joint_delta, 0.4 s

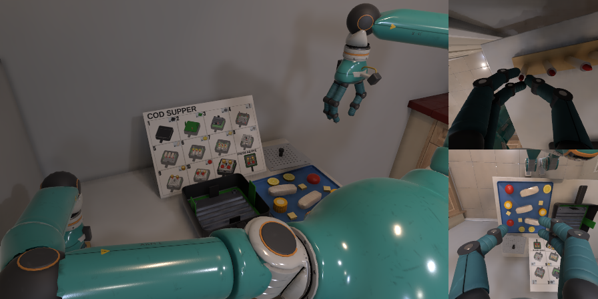R joints 9 146 48 103 -30 95 140, 321 -188 359, 0 0 -100, 0 100 0, 50, tips 0 -34 146, 12 33 147, -12 33 147. L joints 121 112 -113 103 -81 83 -9, 370 535 78, -9 8 -99, 93 -35 -11, 0, tips 0 10 144, 12 -13 147, -12 -2 144. Torso joints 437. Base. Camera -214 461 712, 75 -40 -52, -47 -88 0

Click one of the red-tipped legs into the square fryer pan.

R500500500500500500500501t500500500i500500500m500500500 L524509551492512576497499t500483491i500521491m500508496
